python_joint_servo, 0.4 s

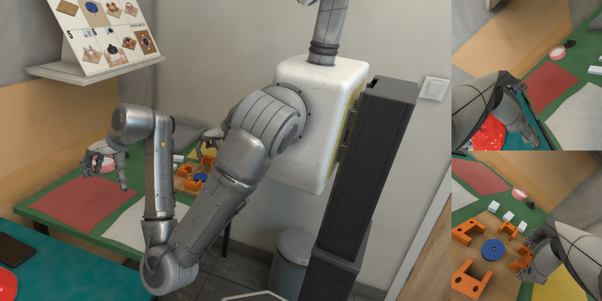R joints 14 52 -54 139 7 -80 64, 449 -200 74, 0 -1 -100, 99 17 0, 47, tips 13 18 134, 26 81 135, 7 81 136, -11 46 60. L joints 14 20 -11 143 13 -115 28, 487 263 197, 0 0 -100, -100 0 0, 104, tips 9 10 133, 25 -112 135, 6 -113 135, -11 -113 131. Torso joints 760. Base. Camera -118 771 696, 40 -79 -46, -86 -50 10
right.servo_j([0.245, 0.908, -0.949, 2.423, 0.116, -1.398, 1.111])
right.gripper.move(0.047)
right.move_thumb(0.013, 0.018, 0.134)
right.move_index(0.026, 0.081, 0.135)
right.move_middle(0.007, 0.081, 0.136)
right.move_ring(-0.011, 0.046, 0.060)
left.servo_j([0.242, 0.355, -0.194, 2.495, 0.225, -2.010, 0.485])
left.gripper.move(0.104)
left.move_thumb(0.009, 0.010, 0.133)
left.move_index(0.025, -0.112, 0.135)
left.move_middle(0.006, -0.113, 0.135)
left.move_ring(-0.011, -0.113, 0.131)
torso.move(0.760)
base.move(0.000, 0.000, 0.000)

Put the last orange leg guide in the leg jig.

right.servo_j([0.234, 0.902, -0.955, 2.406, 0.102, -1.383, 1.109])
right.gripper.move(0.032)
right.move_thumb(0.013, 0.039, 0.130)
right.move_index(0.025, 0.072, 0.134)
right.move_middle(0.007, 0.069, 0.133)
right.move_ring(-0.011, 0.045, 0.061)
left.servo_j([0.242, 0.355, -0.195, 2.496, 0.224, -2.010, 0.485])
